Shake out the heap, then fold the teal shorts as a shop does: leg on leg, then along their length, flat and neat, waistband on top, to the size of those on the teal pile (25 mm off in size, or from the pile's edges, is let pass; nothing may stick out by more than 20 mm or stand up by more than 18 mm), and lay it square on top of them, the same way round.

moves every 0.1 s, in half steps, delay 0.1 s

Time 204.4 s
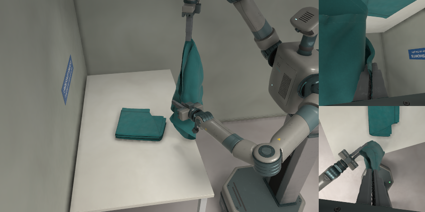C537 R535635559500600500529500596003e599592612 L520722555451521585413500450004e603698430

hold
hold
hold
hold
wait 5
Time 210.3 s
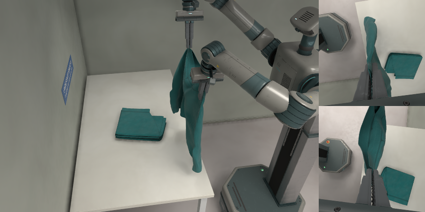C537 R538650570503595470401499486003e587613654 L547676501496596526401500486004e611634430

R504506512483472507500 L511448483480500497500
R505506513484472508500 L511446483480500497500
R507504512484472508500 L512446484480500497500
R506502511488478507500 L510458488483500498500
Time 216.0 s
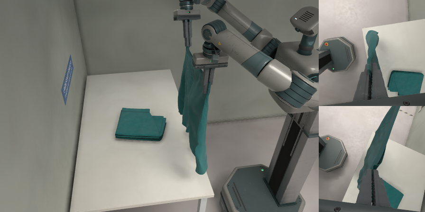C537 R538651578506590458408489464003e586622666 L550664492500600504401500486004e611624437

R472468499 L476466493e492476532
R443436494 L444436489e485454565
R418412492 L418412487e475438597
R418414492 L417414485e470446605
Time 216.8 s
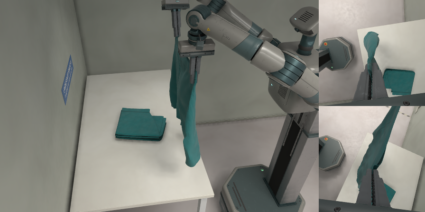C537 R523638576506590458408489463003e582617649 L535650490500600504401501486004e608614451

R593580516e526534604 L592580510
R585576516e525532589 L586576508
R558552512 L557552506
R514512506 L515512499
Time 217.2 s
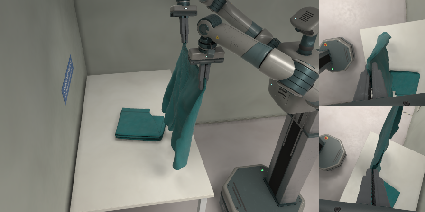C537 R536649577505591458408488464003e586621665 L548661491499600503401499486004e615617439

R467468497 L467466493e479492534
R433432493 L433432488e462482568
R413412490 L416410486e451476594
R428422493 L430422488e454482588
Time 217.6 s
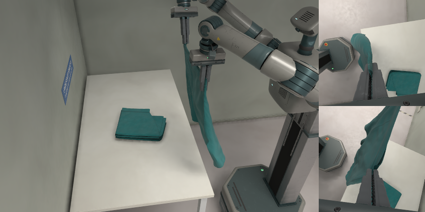C537 R533646577506590457408489463003e585620660 L544658491500600503401500486004e612616443

R459450495 L460450492
R504494503 L505496497
R548538509 L549538503
R580570514 L579568508e537522421
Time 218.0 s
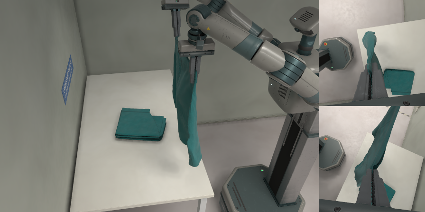C537 R524638576506591458408489464003e582617651 L536650490500600504401501486004e609614450

R594584515 L593584509e543526416
R576568514 L574568508
R546542509 L548540504
L521516500
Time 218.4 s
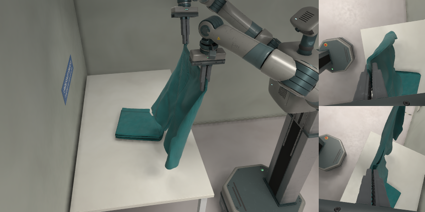C537 R537650578505590458408488464003e586622665 L549662491499600503401499486004e615617439

hold
hold
hold
hold
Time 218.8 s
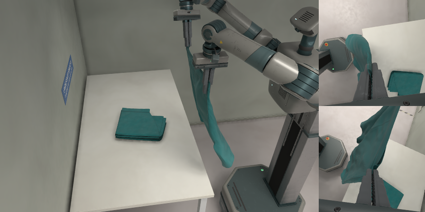C537 R538652578506590458408489464003e586623666 L550664491500600503401500486004e616617438

hold
hold
hold
hold
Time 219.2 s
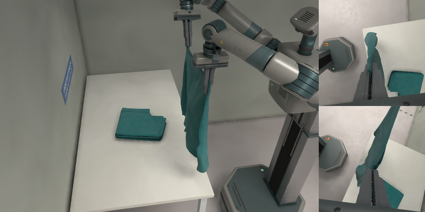C537 R538652578506590458408489464003e586623666 L550664492500600503401500486004e616617438

hold
hold
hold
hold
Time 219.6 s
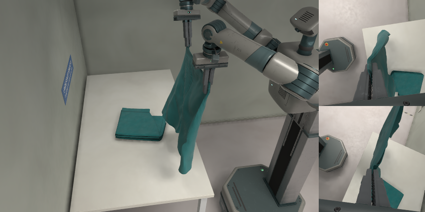C537 R538652578506590458408489464003e586623666 L550664491500600503401500486004e616617438

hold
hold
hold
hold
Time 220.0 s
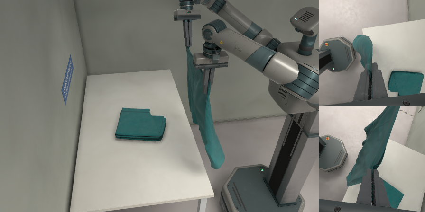C537 R538652578506590458408489464003e586623666 L550664492500600503401500486004e616617438

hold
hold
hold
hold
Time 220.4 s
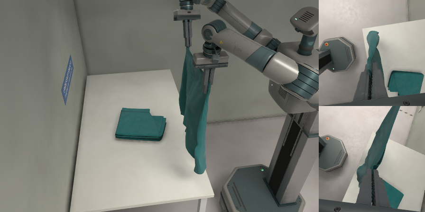C537 R538652578506590458408489464003e586623666 L550664491500600503401500486004e616617438

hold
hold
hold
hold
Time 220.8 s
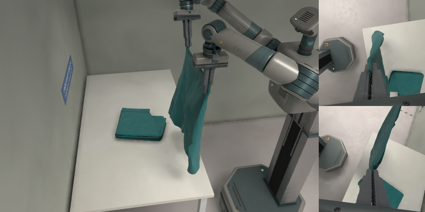C537 R538652578506590458408489464003e586623666 L550664492500600503401500486004e616617438

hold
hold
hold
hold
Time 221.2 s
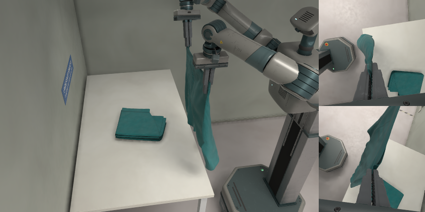C537 R538652578506590458408489464003e586623666 L550664492500600503401500486004e616617438

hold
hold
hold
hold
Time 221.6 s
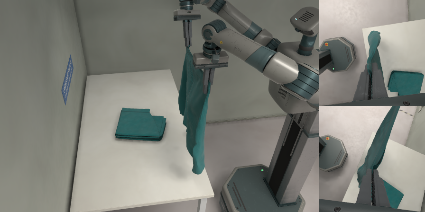C537 R538652578506590458408489464003e586623666 L550664491500600503401500486004e616617438

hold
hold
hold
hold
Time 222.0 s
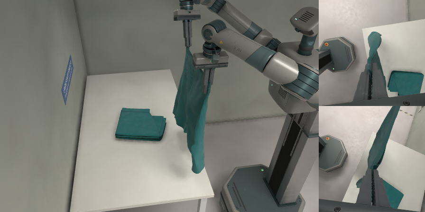C537 R538652578506590458408489464003e586623666 L550664492500600503401500486004e616617438

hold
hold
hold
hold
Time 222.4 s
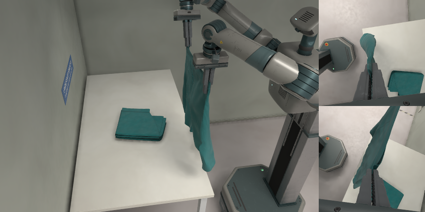C537 R538652578506590458408489464003e586623666 L550664492500600503401500486004e616617438

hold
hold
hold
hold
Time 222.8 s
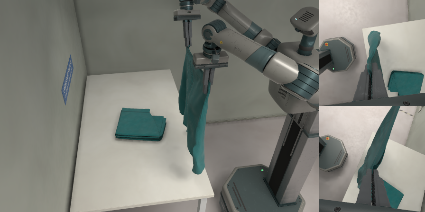C537 R538652578506590458408489464003e586623666 L550664491500600503401500486004e616617438

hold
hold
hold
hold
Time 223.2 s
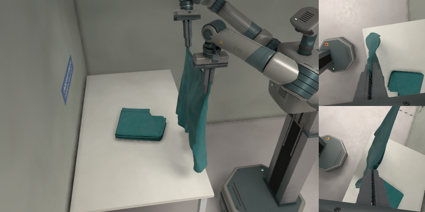C537 R538652578506590458408489464003e586623666 L550664492500600503401500486004e616617438

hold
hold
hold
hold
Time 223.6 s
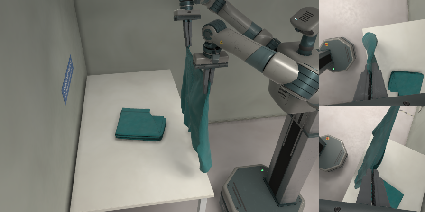C537 R538652578506590458408489464003e586623666 L550664492500600503401500486004e616617438

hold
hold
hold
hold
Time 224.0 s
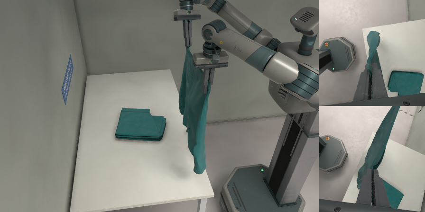C537 R538652578506590458408489464003e586623666 L550664491500600503401500486004e616617438

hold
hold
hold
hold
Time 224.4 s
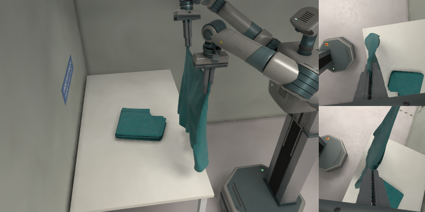C537 R538652578506590458408489464003e586623666 L550664492500600503401500486004e616617438

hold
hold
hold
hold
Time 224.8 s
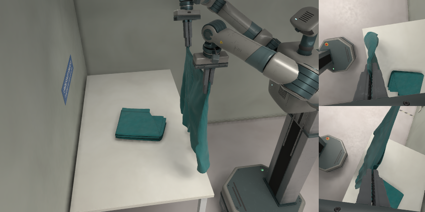C537 R538652578506590458408489464003e586623666 L550664492500600503401500486004e616617438

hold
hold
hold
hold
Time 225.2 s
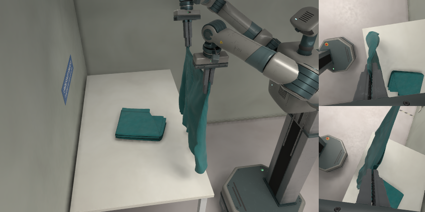C537 R538652578506590458408489464003e586623666 L550664492500600503401500486004e616617438

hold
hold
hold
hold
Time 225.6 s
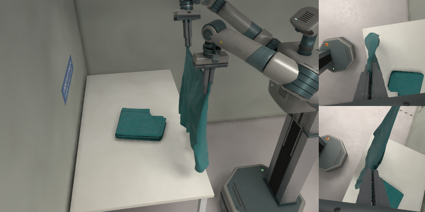C537 R538652578506590458408489464003e586623666 L550664492500600503401500486004e616617438

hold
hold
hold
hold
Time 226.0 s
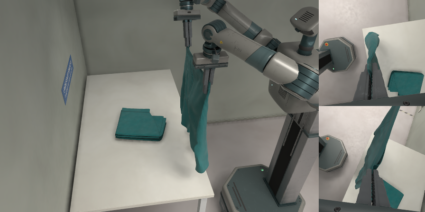C537 R538652578506590458408489464003e586623666 L550664492500600503401500486004e616617438

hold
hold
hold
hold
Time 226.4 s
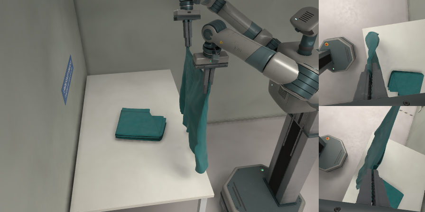C537 R538652578506590458408489464003e586623666 L550664492500600503401500486004e616617438

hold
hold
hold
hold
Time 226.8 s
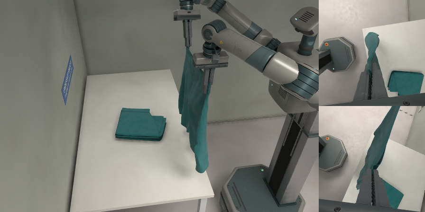C537 R538652578506590458408489464003e586623666 L550664492500600503401500486004e616617438

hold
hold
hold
B503501502
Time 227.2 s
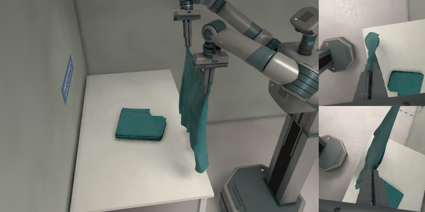C537 R538652578506590458408489464003e586623666 L550664492500600503401500486004e616617438

B509504506
R500498500502500499500 B517508512
B525512518
B533515523
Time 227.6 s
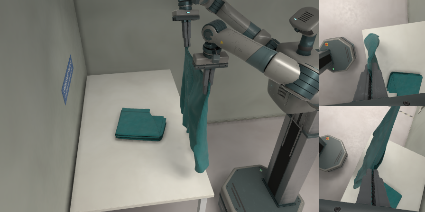C537 R535651574506590457408488462003e581623662 L549663488499600503401500485004e614617435

B539518528
B543521531
B546523533
B549523535
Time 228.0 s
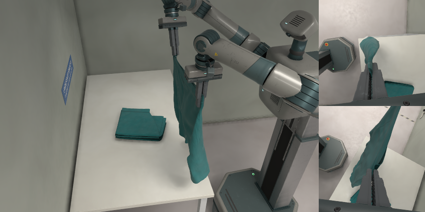C537 R518652550511590458412489454003e558623642 L539664465499600503403500477004e610617419

R508496502 B549523536
B548523535
B546523533
B543521531
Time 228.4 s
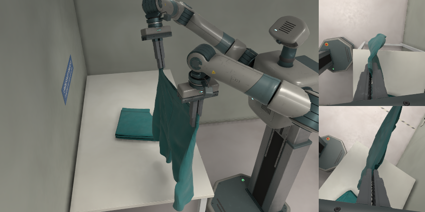C537 R501652518515590460417489445003e531623614 L531664436499600503406500466004e606617398

B538518528
B532514523
B525511518
B517508512
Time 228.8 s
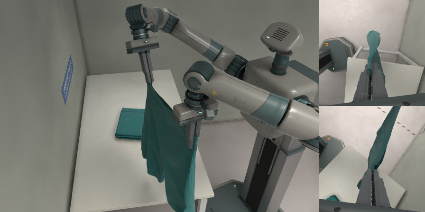C537 R490652491518591462422490438003e511622590 L526664411499600504409500459004e605617380

B509504507
hold
hold
hold
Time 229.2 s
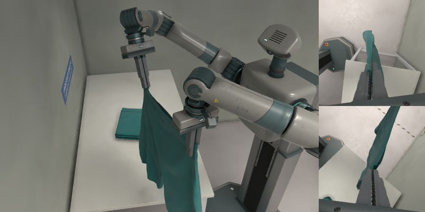C537 R488652483519590462424489436003e506622583 L526664405499600503410500456004e605617375

hold
hold
hold
hold
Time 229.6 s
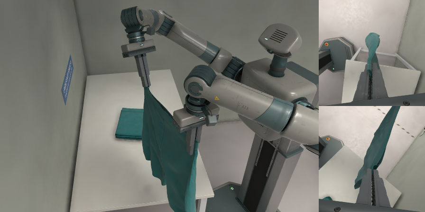C537 R488651484519590461423489437003e506623583 L526664406498600503410500456004e605617376

hold
hold
hold
hold
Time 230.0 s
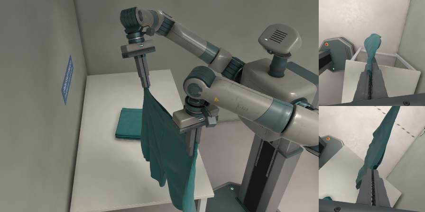C537 R488651484519590462423489437003e506623583 L526664406499600503410500456004e605617375

hold
R503498501500500500500 L503498501
hold
hold
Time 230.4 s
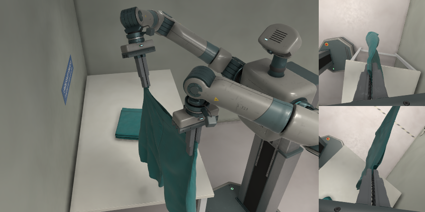C537 R488652484519590461423489437003e506623583 L526664406499600503410500456004e605617376

hold
hold
hold
hold
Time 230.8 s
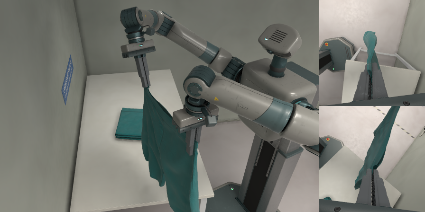C537 R488651484519590461423489437003e506623583 L526664406499600503410500456004e605617376

hold
hold
hold
hold
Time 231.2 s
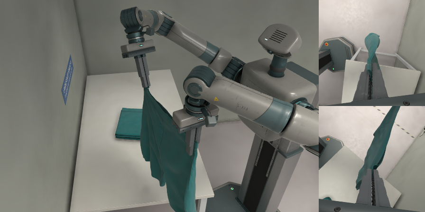C537 R488651484519590461423489437003e506623583 L526664406499600503410500456004e605617376

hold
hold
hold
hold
